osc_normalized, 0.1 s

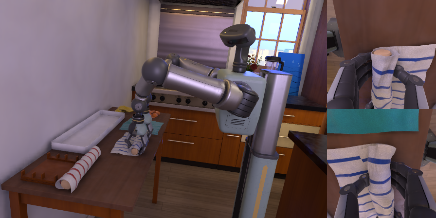R 515 -101 19, -1 0 -100, -100 1 1, 33, tips 0 -27 146, 23 23 147, 0 23 148, -23 24 147. L 509 74 19, 0 0 -100, 100 -1 0, 33, tips 0 28 146, 23 -24 148, 0 -23 147, -23 -22 147. Base. Camera 268 1154 545, 11 -96 -27, -99 -13 8

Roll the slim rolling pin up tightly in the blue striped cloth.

[0.000, 0.000, 0.000, 0.000, 0.000, 0.000, 0.80, 0.000, 0.045, -0.011, 0.000, -0.031, -0.005, 0.000, -0.026, -0.004, 0.000, -0.032, -0.009, 0.000, 0.000, 0.000, 0.000, 0.000, 0.000, 0.80, 0.000, -0.045, -0.014, 0.000, 0.032, -0.009, 0.000, 0.032, -0.010, 0.000, 0.030, -0.006, 0.000, 0.000, 0.000]
